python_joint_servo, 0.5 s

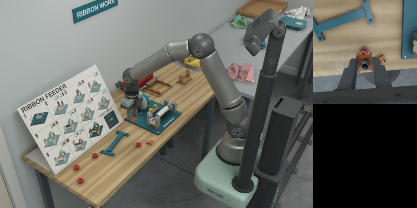R joints -15 25 -1 105 1 50 15, 520 126 161, 0 1 -100, -1 -100 -1, 25. Torso joints 558. Base. Camera -327 1136 1174, 47 -67 -58, -81 -58 1
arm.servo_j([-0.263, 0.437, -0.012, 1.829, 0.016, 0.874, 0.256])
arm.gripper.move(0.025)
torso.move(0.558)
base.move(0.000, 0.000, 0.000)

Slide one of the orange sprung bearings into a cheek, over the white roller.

arm.servo_j([-0.040, 0.393, -0.055, 1.953, 0.026, 0.798, -0.032])
arm.gripper.move(0.020)
